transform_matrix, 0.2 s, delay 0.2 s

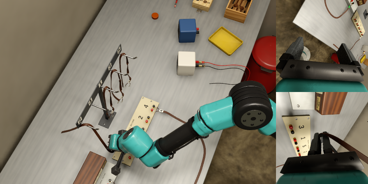R 754 -424 112, 44 -27 -86, 87 -13 48, 9. L 553 -5 189, 42 -42 -81, -10 -90 41, 94. Camera 681 45 1439, -3 -46 -89, -99 12 -3
right matrix: 0.247 0.865 0.436 0.754 0.953 -0.134 -0.272 -0.424 -0.177 0.483 -0.858 0.112; gripper: 0.009
left matrix: 0.901 -0.098 0.422 0.553 0.096 -0.905 -0.415 -0.005 0.423 0.415 -0.806 0.189; gripper: 0.094

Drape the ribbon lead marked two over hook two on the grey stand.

right matrix: 0.240 0.868 0.435 0.753 0.954 -0.129 -0.271 -0.424 -0.179 0.480 -0.859 0.109; gripper: 0.000
left matrix: 0.901 -0.098 0.422 0.553 0.096 -0.905 -0.415 -0.005 0.422 0.415 -0.806 0.188
